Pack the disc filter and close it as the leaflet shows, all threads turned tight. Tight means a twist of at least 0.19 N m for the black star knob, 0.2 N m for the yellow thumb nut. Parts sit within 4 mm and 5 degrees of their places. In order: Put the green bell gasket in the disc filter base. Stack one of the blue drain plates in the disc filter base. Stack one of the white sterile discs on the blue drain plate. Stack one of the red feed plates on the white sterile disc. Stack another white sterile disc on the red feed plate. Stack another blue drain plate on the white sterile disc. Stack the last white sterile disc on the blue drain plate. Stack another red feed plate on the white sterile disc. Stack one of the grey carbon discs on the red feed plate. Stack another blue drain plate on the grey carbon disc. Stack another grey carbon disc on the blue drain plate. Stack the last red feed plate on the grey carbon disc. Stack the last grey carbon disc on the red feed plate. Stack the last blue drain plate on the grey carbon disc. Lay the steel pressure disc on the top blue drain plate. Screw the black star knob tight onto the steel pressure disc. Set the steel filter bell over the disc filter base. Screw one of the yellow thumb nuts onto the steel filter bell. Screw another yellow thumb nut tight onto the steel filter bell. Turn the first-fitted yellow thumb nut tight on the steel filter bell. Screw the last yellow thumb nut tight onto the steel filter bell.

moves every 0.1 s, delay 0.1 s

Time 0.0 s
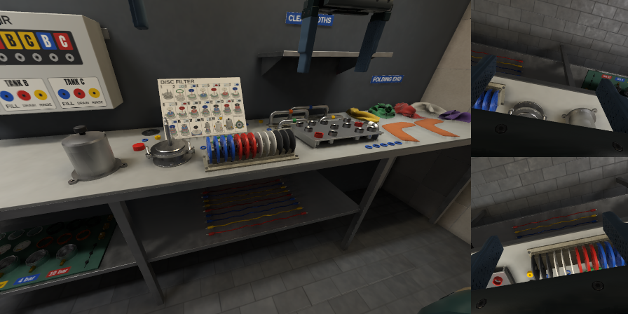C529 R543504340500600499403499474110e585483289 L462492302500600500404500474110e426473248 E485529

hold
R500499500 L500499500
R500495500e500495500 L500495500e500495500
R500490500e500490500 L500490500e500490500
R500486500e501485500 L500486500e499484500
R500482500e500481500 L500482500e499481500
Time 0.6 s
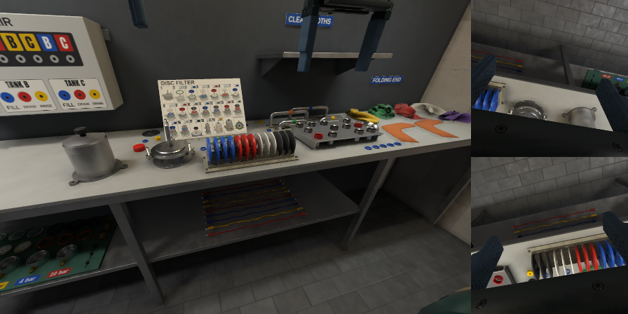C529 R543504340500600499403499474110e585483289 L462492302500600500404500474110e426473248 E485529

R500477500e499478500 L500477500e501479500
R500473500e497477500 L500473500e505478500
R500474500e497478500 L500474500e505477499
R500478500e499479500 L500478500e502478499
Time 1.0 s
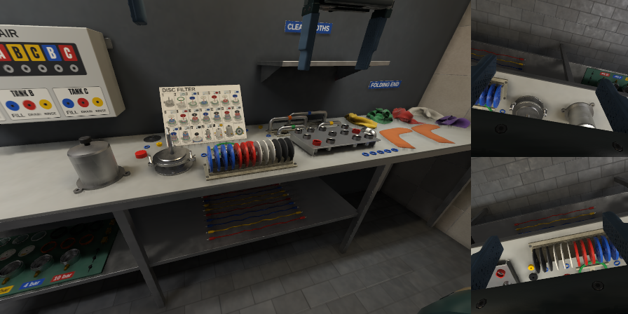C529 R543503340500600499403499474110e585483289 L462491302500600500403500474110e427473248 E485529

R500480500e500480500 L500480500e500479499
R500481500e501480500 L500481500e498480501
R500480500e501480500 L500480500e499480500
R500480500e501479500 L500480500e499480501
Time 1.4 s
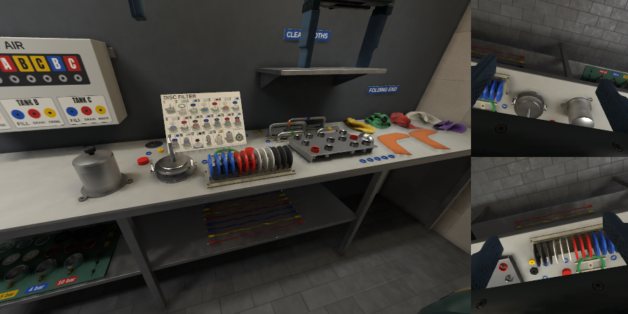C529 R543502340500600499403500474110e584482289 L462490302500600500403500474110e427473248 E485529

R500480500e500479500 L500479500e501479500
R500480500e500479500 L500479500e499479501
R500478500e500479500 L500479500e500479500
R500479500e500479500 L500480500e499479501
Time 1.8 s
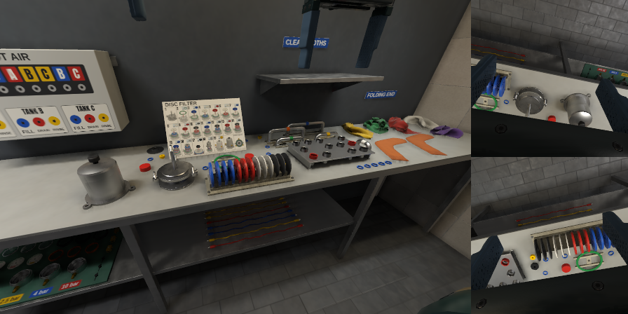C529 R543503340500600499403499474110e584483289 L462490302500600500404500474110e427473248 E485529

R500480500e500479500 L500479500e500479500
R500479500e500479500 L500479500e501478500
R500478500e500479500 L500478500e502478499
R500479500e500479500 L500479500e500479500
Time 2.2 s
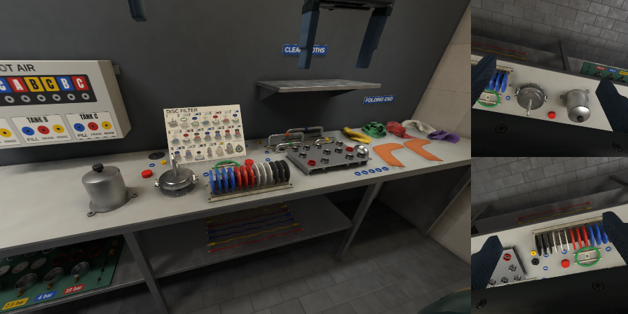C529 R543503340500600499403499474110e585483289 L462490302500600500404500474110e427473248 E485529

R500480500e500479500 L500480500e499480501
R500479500e500479500 L500479500e500479500
R500479500e500479500 L500479500e500479500
R500479500e500479500 L500479500e500479500
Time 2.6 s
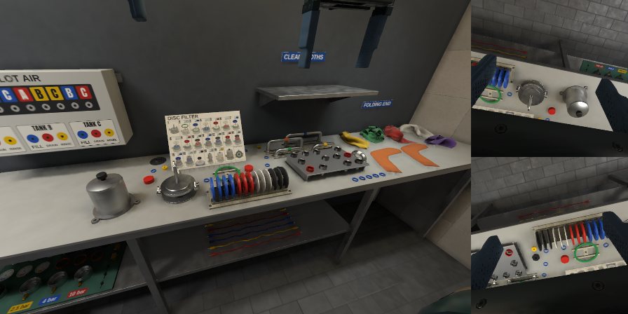C529 R543502340500600499403499474110e584482289 L462490302500600500404500474110e427473248 E485529

R500480500e500479500 L500480500e499479500
R500480500e501479500 L500480500e498480501
R500483500e502480500 L500483500e496480501
R500487500e504483500 L500487500e496482500
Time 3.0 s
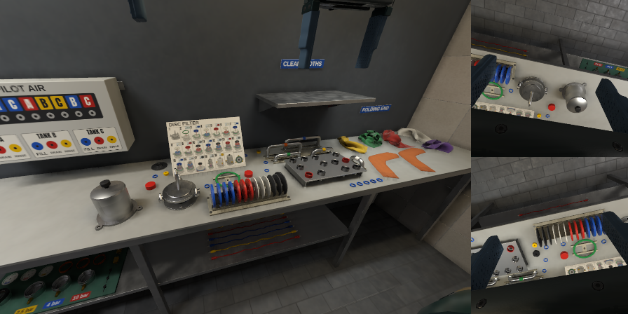C529 R543503340500600499403499474110e585483289 L462491302500600500403500474110e427473248 E485529

R500492500e502489500 L500492500e498488499
hold
hold
hold
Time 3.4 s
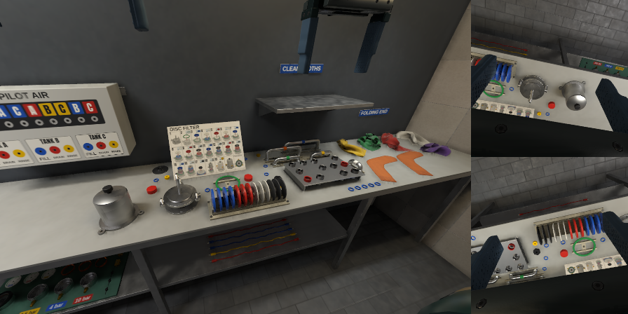C529 R543505340500600499403499474110e586483289 L462492302500600500404500474110e426473248 E485529

R500499500
hold
B501500500
B506502500
B515504500
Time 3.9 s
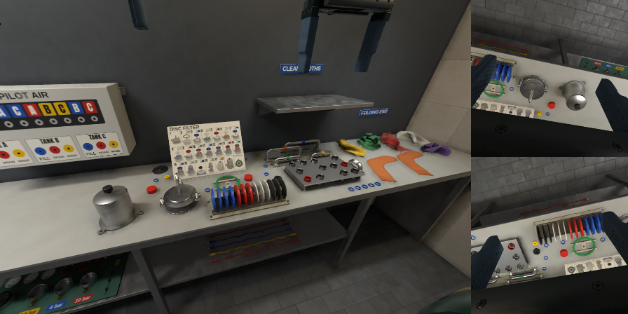C529 R543504340500600499403499474110e585483289 L462492302500600500404500474110e426473248 E485529

B526507500
B536509500
B544511499
B551513499
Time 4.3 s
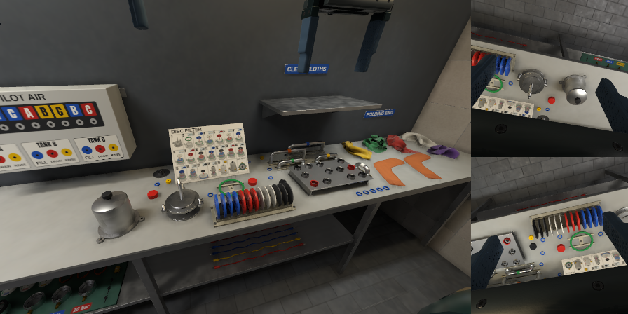C529 R543504340500600500403499474110e587483287 L462492302500600500404500474110e427473246 E485529

B557515500
B563516500
B565517499
B567517499
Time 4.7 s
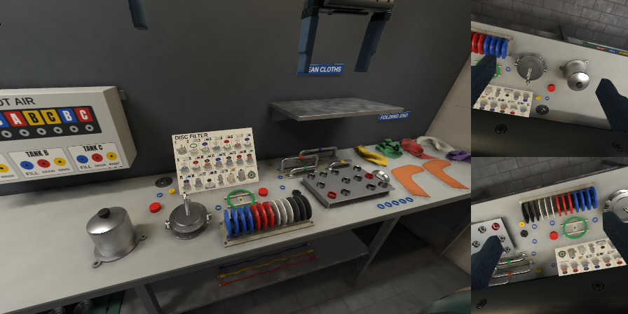C529 R543504340500600499403499474110e587483286 L462492302500600500404500474110e428473245 E485529

B567517500
B564517500
B561516499
B556514499
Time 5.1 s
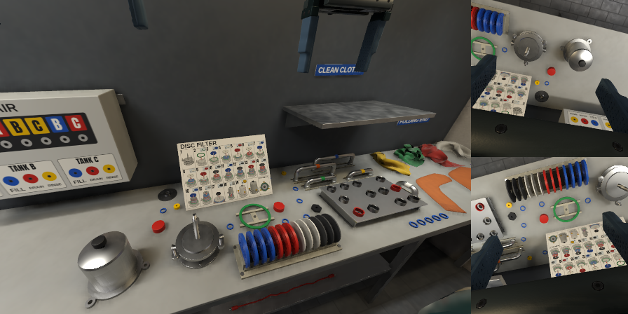C529 R543504340500600499403499474110e587483286 L462492302500600500404500474110e428473244 E485529

B550513500
B541511500
B532508500
B523506500
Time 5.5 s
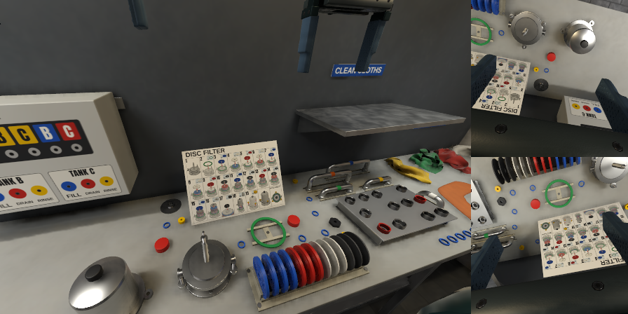C529 R543504340500600499403499474110e586483288 L462492302500600500404500474110e426473247 E485529

B513503500
hold
hold
hold
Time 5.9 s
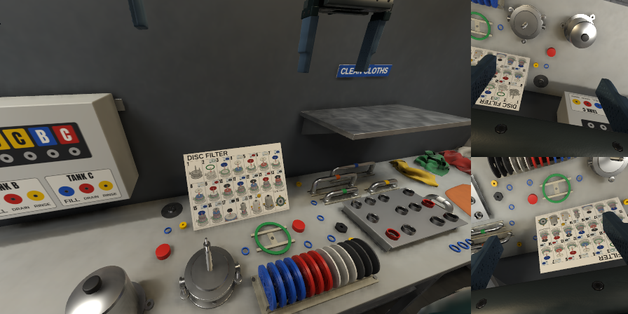C529 R543504340500600499403500474110e585483289 L462492302500600500404500474110e426473248 E485529

hold
hold
hold
hold
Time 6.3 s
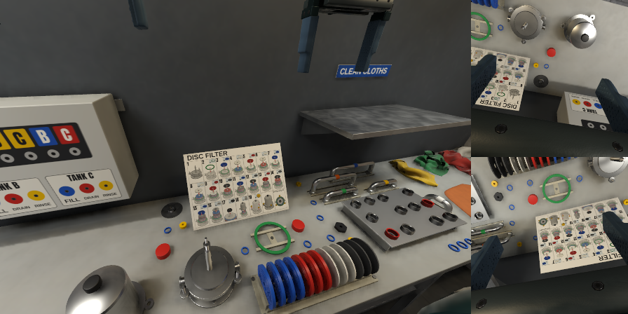C529 R543504340500600499403499474110e585483289 L462492302500600500404500474110e426473248 E485529

hold
E505507
E522527
E543553
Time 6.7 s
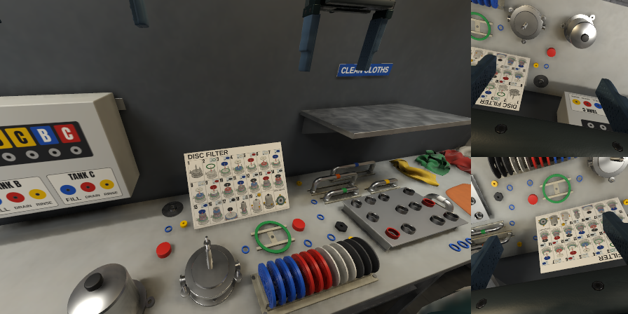C530 R544504340500600499403499475110e586483288 L462492303500600500403500475110e426473249 E486530

E557569
E552563
hold
hold
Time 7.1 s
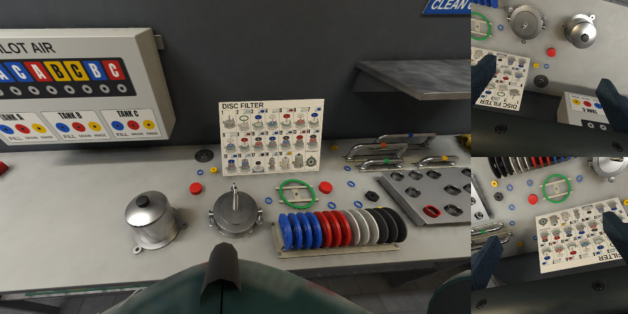C545 R565500331499600499400499496110e596478271 L478487311500600500400500496110e431469266 E498545

hold
hold
hold
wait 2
R508502496500504501460 L501509503497499498460
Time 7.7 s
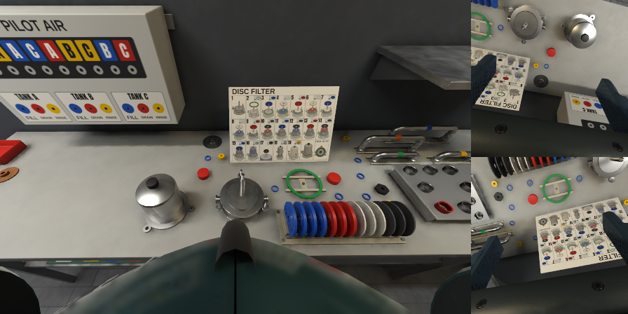C547 R569499329499600499400499499110e597478268 L481487313500600500400500499110e432468269 E500547

R519505490500508502460 L501520506494497496460
R535510482501515503460 L502536512490494494460
R547513475501521504460 L502547516486491491460e481515521
R554515472501525505460 L500553517484488489500e477519522
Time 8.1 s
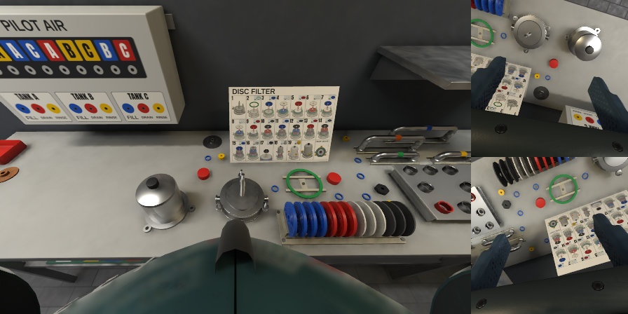C547 R579502323496600501401496515087e604480263 L481498316508599489401507492087e428471273 E500547

R556516470501526505460e530520457 L497554517484485488500e473522522
R553517471501526505460e519512452 L493552516484482488500e470524519
R550518472501526505500e510508453 L489548515485480488500e468525514
R544522475500524505500e505507459 L485544514487478489500e463529510
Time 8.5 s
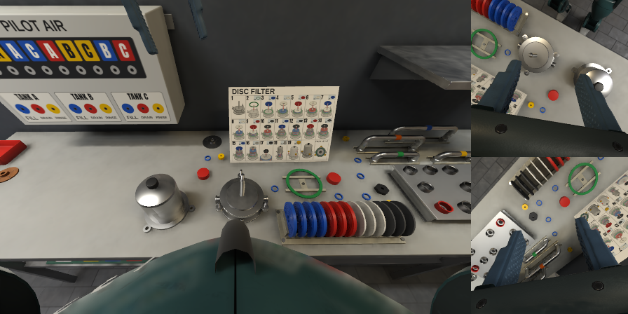C547 R602509312489599505414488550051e617489245 L479520323529591471408519467060e417480282 E500547

R540527478499524506500e503507464 L480542514487475490500e457534507
R532533484498522506500e506513474 L477538512488473491500e455537501
R526539488497521506500e511520481 L474536511489472493500e456538495
R519545492495519507500e513523487 L472533509489472495500e459536489
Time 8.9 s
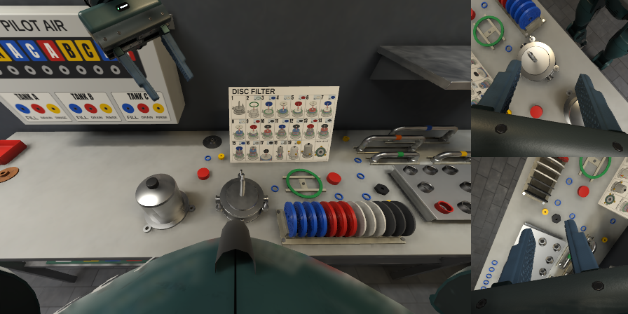C547 R617522304482598508438482576033e620493230 L471537328554579470430522432060e400493285 E500547

R513550496495518508500e512522490 L470531508489472496500e461535484
R505556500494516508500e510520495 L467531506490471498500e465532478
R497557504494514508500e509517500 L465529505490471499500e468531474
R491556508494513508500e510517505 L464528503490471500500e471533471
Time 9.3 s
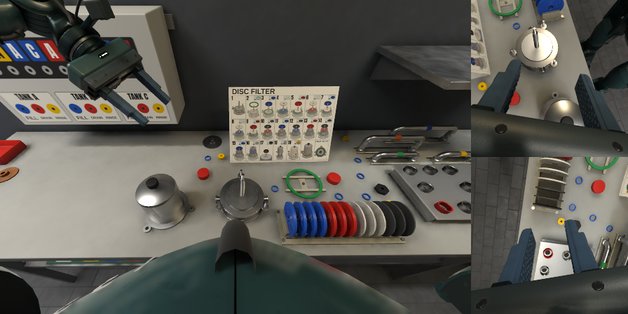C547 R621544303472596506461483591033e625503226 L458551331567572485466511407060e383508278 E500547

R486553512495511507500e511520510 L463527502490471502500e474531469
R479550515495508506500 L462526500491470503500e477531466
R474546518495506505500 L461524498491470504500
R468542521495504504500 L460522496492470505500
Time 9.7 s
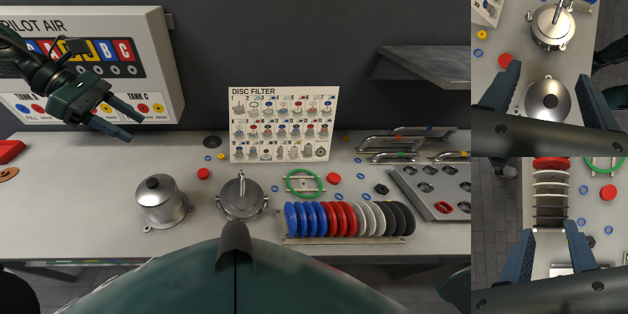C547 R615564307464593503475487596033e630511230 L444561332569572502504499400060e372522265 E500547

R464539524496502504500 L460520495493471506500
R467531522497501503500 L466515494494476506500
R471523518498500502500 L473510494495481505500
R475519516499500501500e501581527 L477508495496483505500
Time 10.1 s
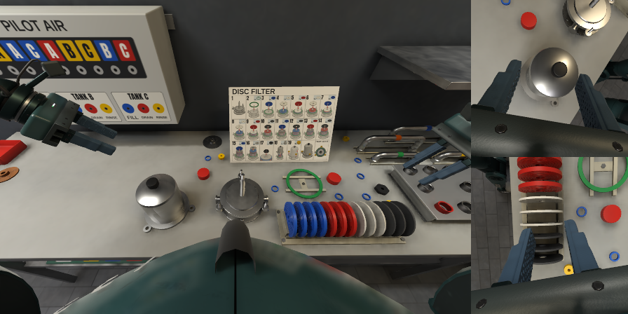C547 R600581317459591498480493598033e635526242 L427570329557579522547490412060e367533250 E500547

R471523519498500502500e492581533 L473508494497481507500
R461528526497499502500e483566542 L466509491496476509500
R454532528497499502500e477551544 L461508489496472509500
R455534528497499502500 L461506488497472510500
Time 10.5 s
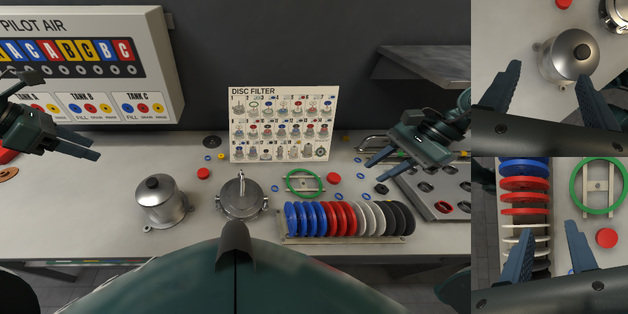C547 R585592326457590494479496598033e632557256 L414574326540586533573492432060e366540241 E500547

R460538524497499502500 L467504489497477510500
R470541519498499501500 L478503492497484507500
R481546512499500501500 L488502496498491504500
R490549506 L495501498
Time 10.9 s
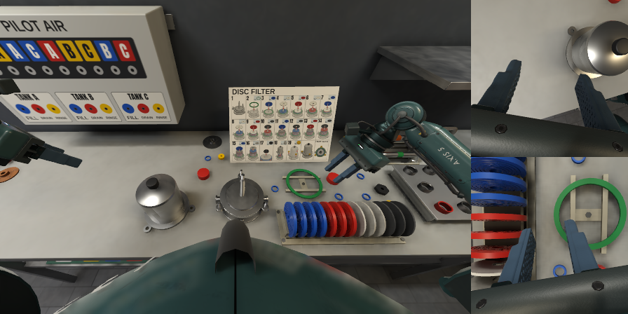C547 R570608335455589490477500597033e621573270 L402576322519590538590499457060e366546234 E500547

R497543502
R500531501 L500500500500500500500
R501517500
hold
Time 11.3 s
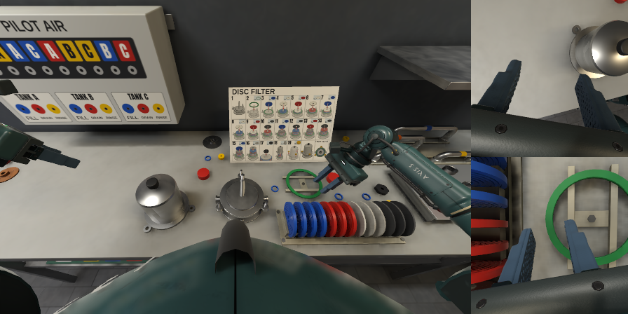C547 R568624336454588490478500598033e617579270 L401576322517591538591500459060e366547233 E500547

R500501499
R500500500
hold
R498505499
R494515497
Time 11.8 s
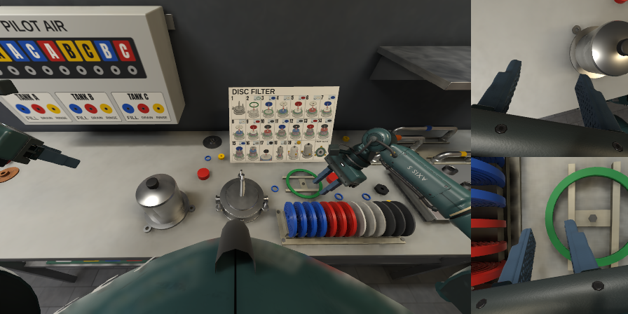C547 R568625336454588490478499598033e617579270 L401576322517591538591500459060e366546233 E500547

R492524496500499500494
R494526497
R497522499
R499514499
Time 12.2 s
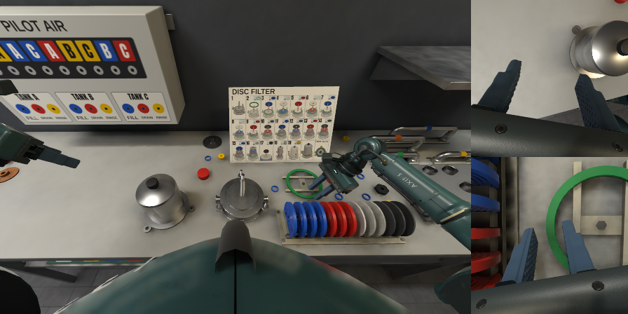C547 R566632334454588490477500597029e616582269 L401576322517591538591500459060e366546233 E500547

R500507500500501500472
hold
hold
R500500500
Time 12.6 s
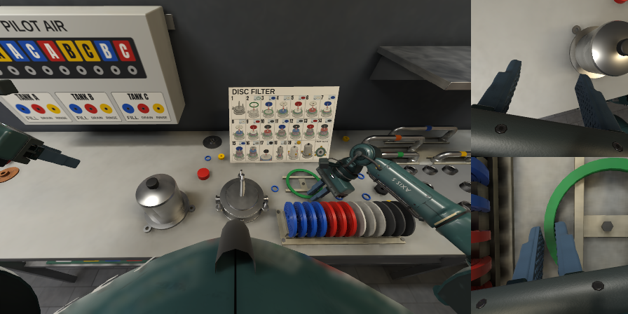C547 R565638334454588490478500598011e615583269 L401576322517591538591500459060e366546233 E500547

hold
hold
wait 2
R499489500
R497476499
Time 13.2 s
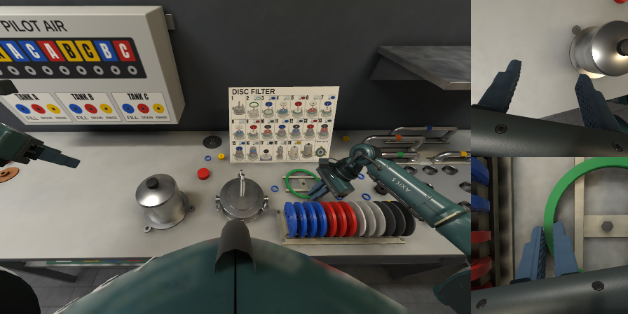C547 R565637334454588490478500598010e615584269 L401576322517591538591500459060e366546233 E500547

R492463498
R485454495
R479448494e502492508
R475447493e498494512
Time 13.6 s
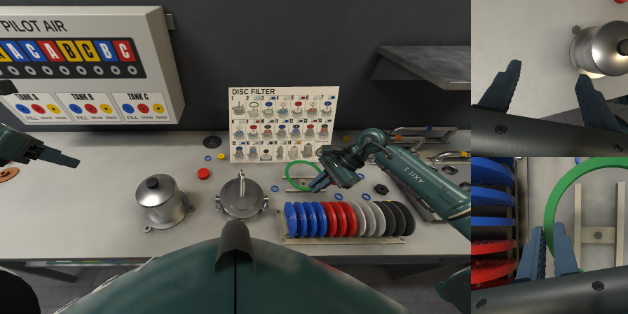C547 R561621333455589490478500598010e617579270 L401576322517591538591500459060e366546233 E500547

R471450491
R468456490500501501500
R464464489500502501500
R460471488499504500500
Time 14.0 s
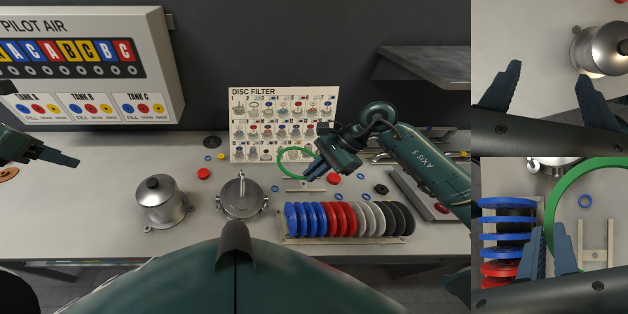C547 R549600329454588491479499598010e616577275 L401576322517591538591500459060e366546233 E500547

R454480487499505500500
R450488486500506501500
R446495485500507501500
R444499484500507501500
